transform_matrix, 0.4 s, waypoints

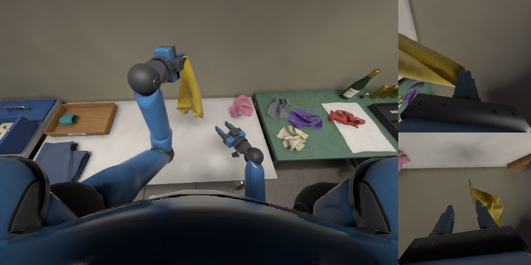R 471 -120 274, 84 47 -28, -49 87 0, 50. L 579 70 578, 91 -30 -28, 31 8 95, 2. Base. Head 0 60. Camera 97 0 861, 50 0 -87, 0 -100 0
right matrix: -0.241 -0.490 0.838 0.471 -0.139 0.872 0.470 -0.120 -0.961 -0.003 -0.278 0.274; gripper: 0.050
left matrix: 0.262 0.312 0.913 0.579 0.951 0.078 -0.299 0.070 -0.164 0.947 -0.277 0.578; gripper: 0.002
base: 0.000 0.000 0.000
head: 0.001 1.048

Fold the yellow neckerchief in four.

left gripper: 0.000
